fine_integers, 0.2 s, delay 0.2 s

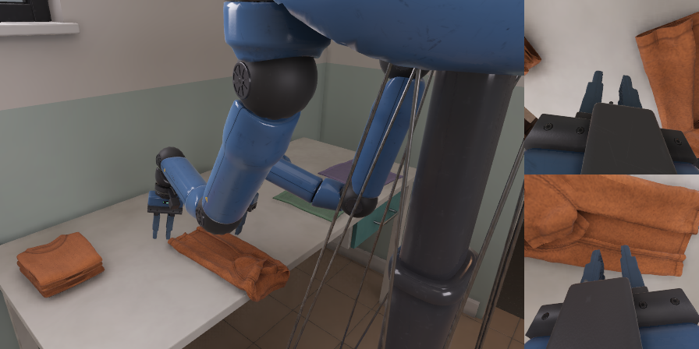R 452 -48 880, 6 25 -97, 92 37 15, 27. L 583 113 875, 3 21 -98, -54 -82 -19, 26. Base. Camera -268 624 1484, 61 -68 -40, -74 -68 2
45226,-4818,88043,-16735,-25199,-3729,2676,58275,11331,87548,-28118,8244,407,2585,0,0,0

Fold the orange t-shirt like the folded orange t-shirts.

49665,-5127,87398,-18297,-24553,-2756,2676,59013,9913,87021,-27284,12290,272,2885,12,24,-1
